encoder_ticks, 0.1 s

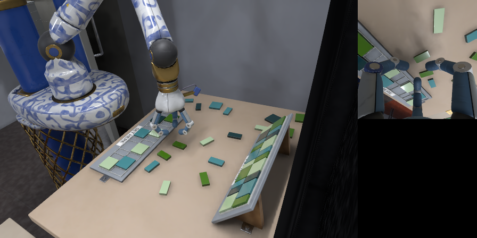R joints -44 44 -47 117 48 40 29, 468 34 53, 1 -4 -100, 46 -89 4, 37, tips 0 -27 133, 23 13 133, -23 13 133. Torso joints 596. Base. Camera 865 -470 523, -50 67 -55, 84 53 -12
1545,2549,1511,3381,2593,2498,2374,37,0,-27,133,23,13,133,-23,13,133,596,0,0,2048

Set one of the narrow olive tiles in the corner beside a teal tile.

1657,2610,1533,3244,2583,2564,2310,38,0,-27,133,23,13,133,-23,14,133,596,0,0,2048
